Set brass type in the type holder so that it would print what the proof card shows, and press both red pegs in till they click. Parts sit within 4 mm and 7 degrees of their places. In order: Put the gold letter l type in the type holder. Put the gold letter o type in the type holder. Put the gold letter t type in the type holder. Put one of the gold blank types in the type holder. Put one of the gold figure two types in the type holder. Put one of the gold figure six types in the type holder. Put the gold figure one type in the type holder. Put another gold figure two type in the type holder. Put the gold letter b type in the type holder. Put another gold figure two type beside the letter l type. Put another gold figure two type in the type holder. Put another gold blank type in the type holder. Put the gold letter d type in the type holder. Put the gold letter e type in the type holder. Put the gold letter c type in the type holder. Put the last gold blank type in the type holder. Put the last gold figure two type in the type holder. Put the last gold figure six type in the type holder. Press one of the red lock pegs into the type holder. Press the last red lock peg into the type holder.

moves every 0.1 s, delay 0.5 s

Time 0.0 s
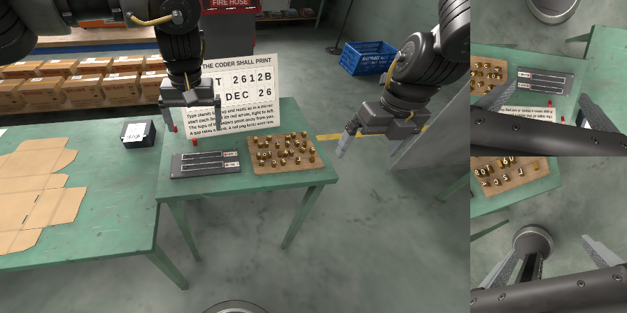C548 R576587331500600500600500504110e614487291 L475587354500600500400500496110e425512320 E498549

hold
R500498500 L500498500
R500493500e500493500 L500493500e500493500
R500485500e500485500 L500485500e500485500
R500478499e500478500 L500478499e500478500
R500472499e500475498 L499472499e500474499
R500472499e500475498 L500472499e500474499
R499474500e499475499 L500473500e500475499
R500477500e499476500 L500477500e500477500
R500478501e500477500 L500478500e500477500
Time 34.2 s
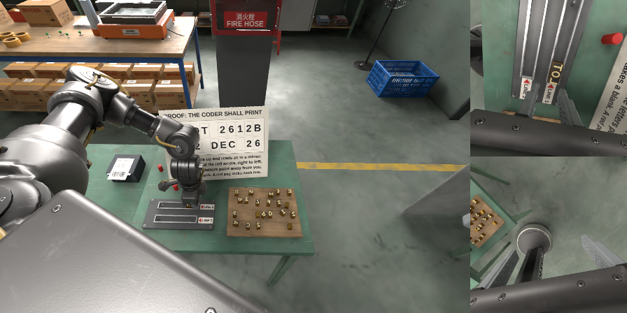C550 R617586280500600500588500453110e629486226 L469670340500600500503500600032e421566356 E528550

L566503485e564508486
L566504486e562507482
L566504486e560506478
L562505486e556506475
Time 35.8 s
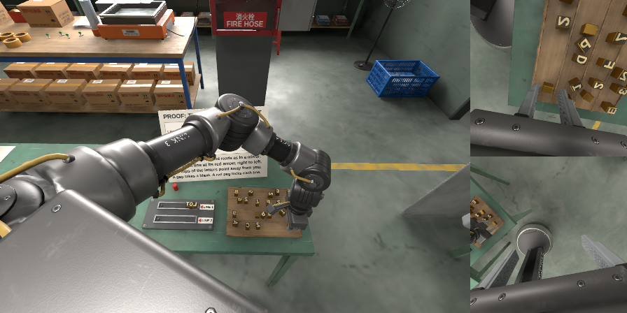C550 R616587280500600500588500453110e629486226 L548674322500600500504500600032e498575341 E528550

L499512500
L500511500
L500508500500500500477
hold
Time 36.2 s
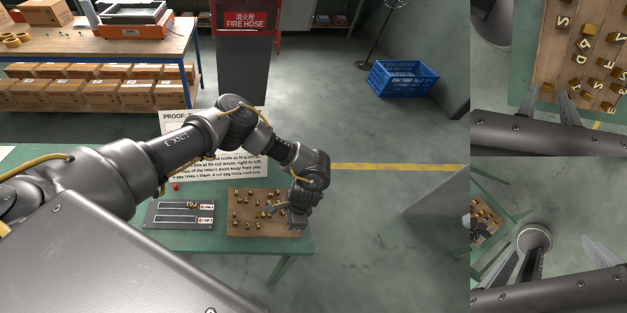C550 R616587280500600500588500453110e629486226 L548674323500600500504500600032e498575341 E528550

hold
L500500500
L500499500
L500494500
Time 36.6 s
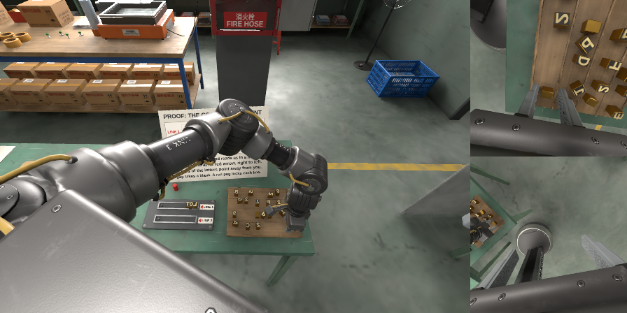C550 R616587280500600500588500453110e629486226 L548678323500600500507500600032e498578339 E528550

L500488500
L500481500
L499479500
L493482502
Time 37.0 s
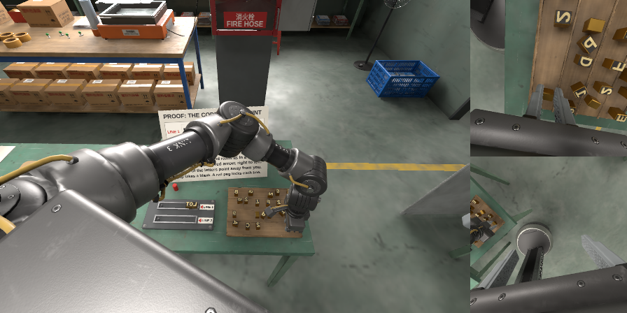C550 R616587280500600500588500453110e629486226 L548680323500600500507500600018e498578339 E528550

L484488503
L468492506e473492519
L453493510500499500500e460491525
L439493513e448491528
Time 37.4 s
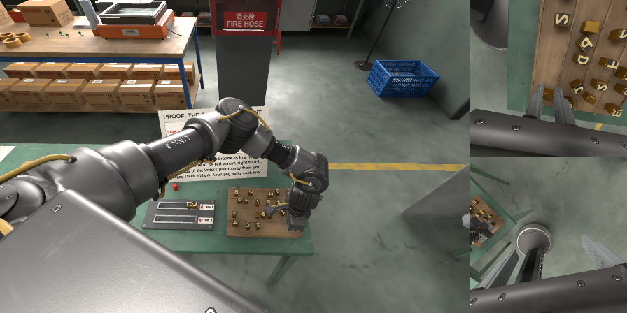C550 R616587280500600500588500453110e629486226 L548676322500600500507500600018e498576340 E528550

L433494514e441494526
L430495514500499500500e436494523
L430496514e434495518
L431498514e433492514
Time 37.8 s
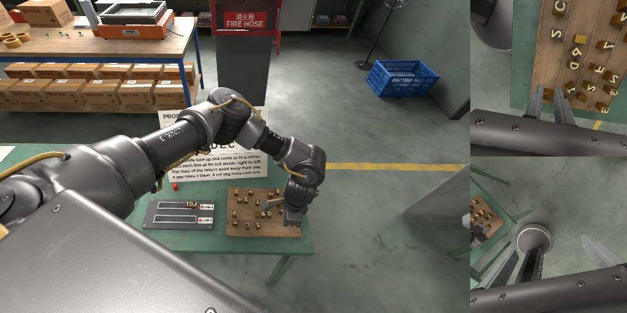C550 R616587280500600500588500453110e629486226 L542670324500600500507500600018e492572345 E528550

L431499514499499501500
L431500514
L431501514
L430504514500499500500
